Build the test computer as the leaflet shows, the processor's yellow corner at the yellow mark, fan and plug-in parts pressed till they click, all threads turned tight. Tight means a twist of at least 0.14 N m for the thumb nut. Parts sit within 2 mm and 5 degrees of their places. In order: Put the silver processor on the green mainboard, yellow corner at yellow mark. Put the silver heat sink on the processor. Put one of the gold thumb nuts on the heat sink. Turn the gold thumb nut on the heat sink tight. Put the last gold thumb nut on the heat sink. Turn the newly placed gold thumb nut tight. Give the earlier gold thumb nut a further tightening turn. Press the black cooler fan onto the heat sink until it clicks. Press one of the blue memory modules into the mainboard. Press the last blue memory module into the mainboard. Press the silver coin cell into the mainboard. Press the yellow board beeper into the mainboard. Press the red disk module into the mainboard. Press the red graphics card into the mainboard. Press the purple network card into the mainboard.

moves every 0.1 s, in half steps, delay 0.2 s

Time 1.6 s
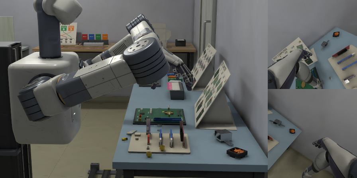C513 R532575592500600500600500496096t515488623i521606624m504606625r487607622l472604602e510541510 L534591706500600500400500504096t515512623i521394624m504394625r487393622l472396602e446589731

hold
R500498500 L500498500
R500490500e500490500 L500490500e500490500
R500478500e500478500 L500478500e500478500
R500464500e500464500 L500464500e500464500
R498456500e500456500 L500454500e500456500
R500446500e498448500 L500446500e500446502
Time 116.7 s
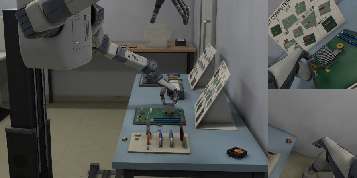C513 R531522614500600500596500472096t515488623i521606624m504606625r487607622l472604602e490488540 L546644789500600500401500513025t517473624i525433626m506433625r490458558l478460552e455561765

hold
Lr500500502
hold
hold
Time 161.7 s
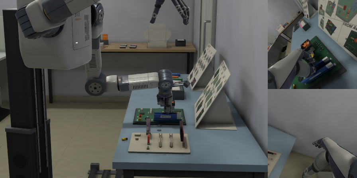C513 R531522614500600500596500472096t515488623i521606624m504606625r487607622l472604602e490488540 L542644747500600502493502400001t514461624i523445625m505445625r490457556l478459551e456600719

L498524500
hold
Lt505466483i494513494
hold
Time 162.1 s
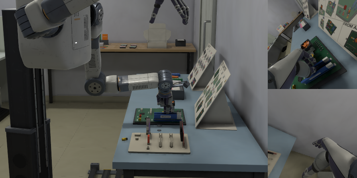C513 R531522613501600500596499472096t515488623i521606624m504606625r487607622l472604602e490488540 L542645747501600503493503400000t515462624i527447625m504447625r490457556l478459551e456600718

hold
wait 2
L498514498
L498506498
L498500498
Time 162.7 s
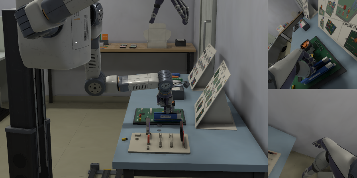C513 R531522613500600500596500472096t515488623i521606624m504606625r487607622l472604602e490488540 L542645747501600503493503400000t514461624i524446625m503446625r490457556l478459551e456600718

L498494498
L498494498
hold
Lt505467484i496515493m501517490
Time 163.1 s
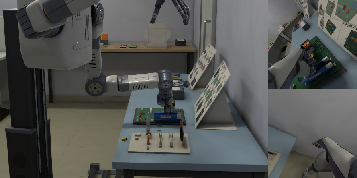C513 R532522614500600500596500472096t515488623i521606624m504606625r487607622l472604602e490488540 L542644747500600502492502400000t514461624i524446625m503446626r490457556l478459551e456600718

hold
hold
hold
hold
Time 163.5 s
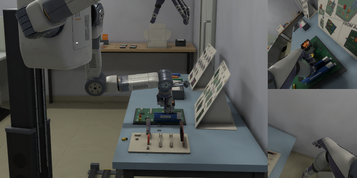C513 R532522614500600500596500472096t515488623i521606624m504606625r487607622l472604602e490487540 L541644747500600502492502400000t515461624i524445625m508446626r490457556l478459551e456600718

L502498500t501483493i498508497m498509495
L502500502t500499500i500500501m499500500
Lt500502500i500498500m500498500
L500500502t500504500i500496500m501496500
Lt500504499i500494499m500493499r500501502l500501501
Lt500504500i500495500m499495500r500502504l501503503
